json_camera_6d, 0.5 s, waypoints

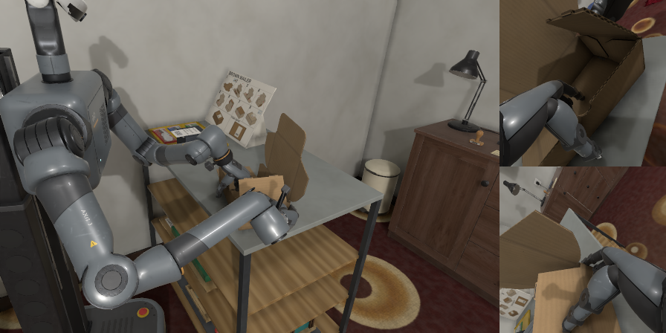R 78 110 990, -32 -33 89, 77 46 44, 73, tips 16 -16 121, 29 104 124, 6 44 75, -13 40 67. L -48 101 1110, -18 83 53, -98 -14 -12, 63, tips 18 9 122, 28 -99 126, 6 -44 75, -13 -40 67. Base. Camera 1447, 5 -89 -46
{"right": {"position": [0.078, 0.110, 0.990], "rotation": [0.555, -0.825, -0.108, 0.770, 0.460, 0.443], "gripper": 0.073, "thumb": [0.016, -0.016, 0.121], "index": [0.029, 0.104, 0.124], "middle": [0.006, 0.044, 0.075], "ring": [-0.013, 0.040, 0.067]}, "left": {"position": [-0.048, 0.101, 1.110], "rotation": [0.029, 0.541, -0.840, -0.983, -0.136, -0.122], "gripper": 0.063, "thumb": [0.018, 0.009, 0.122], "index": [0.028, -0.099, 0.126], "middle": [0.006, -0.044, 0.075], "ring": [-0.013, -0.040, 0.067]}, "base": [0.000, 0.000, 0.000]}

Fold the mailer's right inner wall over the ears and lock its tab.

{"right": {"position": [0.072, 0.120, 1.006], "rotation": [0.429, -0.894, -0.132, 0.889, 0.391, 0.240], "gripper": 0.056, "thumb": [0.018, -0.010, 0.122], "index": [0.028, 0.103, 0.124], "middle": [0.006, 0.044, 0.074], "ring": [-0.013, 0.040, 0.067]}, "left": {"position": [-0.050, 0.109, 1.115], "rotation": [0.019, 0.549, -0.835, -0.973, -0.183, -0.142], "gripper": 0.050, "thumb": [0.017, 0.008, 0.122], "index": [0.028, -0.091, 0.127], "middle": [0.006, -0.044, 0.075], "ring": [-0.013, -0.040, 0.067]}, "base": [0.000, 0.000, 0.000]}
